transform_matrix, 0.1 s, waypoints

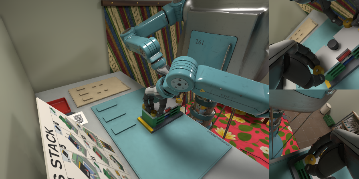R 313 -26 98, 1 0 -100, -51 86 -1, 23, tips 13 29 123, 24 66 124, 7 68 124. L 455 28 99, 0 1 -100, 3 100 1, 24, tips 16 -27 124, 24 -66 125, 7 -66 125. Base. Camera 752 323 443, -49 -70 -52, -82 57 0
right matrix: -0.861 -0.509 0.007 0.313 -0.509 0.861 -0.004 -0.026 -0.004 -0.007 -1.000 0.098; gripper: 0.023; thumb: 0.013 0.029 0.123; index: 0.024 0.066 0.124; middle: 0.007 0.068 0.124
left matrix: -1.000 0.026 0.000 0.455 0.026 1.000 0.012 0.028 0.001 0.012 -1.000 0.099; gripper: 0.024; thumb: 0.016 -0.027 0.124; index: 0.024 -0.066 0.125; middle: 0.007 -0.066 0.125
base: 0.000 0.000 0.000

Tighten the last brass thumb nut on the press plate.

right matrix: -0.380 -0.925 -0.003 0.313 -0.925 0.380 -0.003 -0.026 0.004 0.002 -1.000 0.098; gripper: 0.021; thumb: 0.015 0.030 0.124; index: 0.024 0.069 0.125; middle: 0.007 0.067 0.126
left matrix: -0.814 -0.581 0.001 0.454 -0.581 0.814 0.005 0.028 -0.003 0.003 -1.000 0.099; gripper: 0.017; thumb: 0.015 -0.031 0.123; index: 0.024 -0.064 0.125; middle: 0.007 -0.064 0.124
